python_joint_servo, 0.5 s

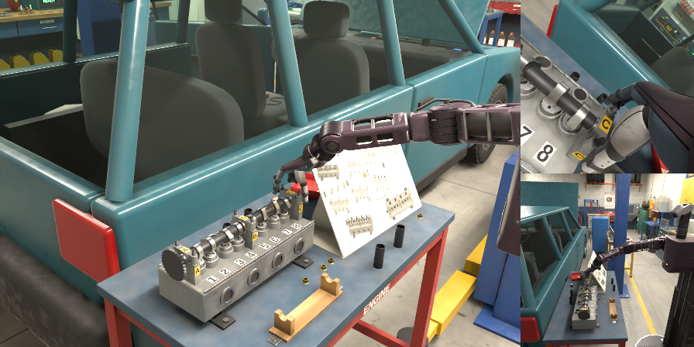R joints 70 31 -86 57 60 -42 35, 670 -182 963, 0 5 -100, 100 5 1, 77, tips 12 -6 104, 20 84 106, 5 84 105, -8 33 54, -18 34 48. Torso joints 789. Base. Camera -20 786 1559, 58 -70 -41, -77 -64 2
arm.servo_j([1.230, 0.539, -1.493, 0.999, 1.050, -0.736, 0.612])
arm.gripper.move(0.077)
arm.move_thumb(0.012, -0.006, 0.104)
arm.move_index(0.020, 0.084, 0.106)
arm.move_middle(0.005, 0.084, 0.105)
arm.move_ring(-0.008, 0.033, 0.054)
arm.move_little(-0.018, 0.034, 0.048)
torso.move(0.789)
base.move(0.000, 0.000, 0.000)

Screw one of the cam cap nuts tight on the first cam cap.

arm.servo_j([1.260, 0.561, -1.482, 1.044, 1.055, -0.780, 0.619])
arm.gripper.move(0.078)
arm.move_middle(0.005, 0.085, 0.105)
arm.move_ring(-0.008, 0.034, 0.054)
arm.move_little(-0.018, 0.033, 0.050)
